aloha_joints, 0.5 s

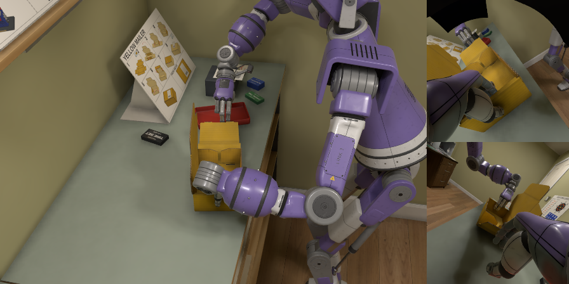R joints 109 53 -122 99 -20 33 79, 422 -104 890, 0 33 -94, 1 94 33, 38, tips 15 21 124, 23 73 126, 6 73 125, -10 40 66. L joints 30 41 0 99 79 -94 -75, 398 277 860, 5 -1 -100, -6 100 -1, 3, tips 16 -47 123, 24 -66 124, 7 -65 124, -10 -43 55. Torso joints 463. Base. Camera 204 1338 1921, 14 -78 -61, -99 -15 -4
[0.523, 0.717, -0.003, 1.737, 1.378, -1.639, -1.308, 0.03, 0.016, -0.047, 0.123, 0.024, -0.066, 0.124, 0.007, -0.065, 0.124, -0.010, -0.043, 0.055, 1.905, 0.925, -2.135, 1.732, -0.349, 0.576, 1.371, 0.39, 0.015, 0.021, 0.124, 0.023, 0.073, 0.126, 0.006, 0.073, 0.125, -0.010, 0.040, 0.066, 0.463, 0.000, 0.000, 0.000]

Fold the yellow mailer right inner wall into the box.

[0.523, 0.707, -0.023, 1.706, 1.357, -1.631, -1.323, 0.00, 0.020, -0.076, 0.106, 0.021, -0.051, 0.120, 0.006, -0.051, 0.119, -0.010, -0.042, 0.056, 1.968, 0.763, -2.125, 1.758, -0.317, 0.452, 1.501, 0.39, 0.015, 0.020, 0.124, 0.023, 0.074, 0.126, 0.006, 0.074, 0.125, -0.010, 0.040, 0.066, 0.462, 0.000, 0.000, 0.000]
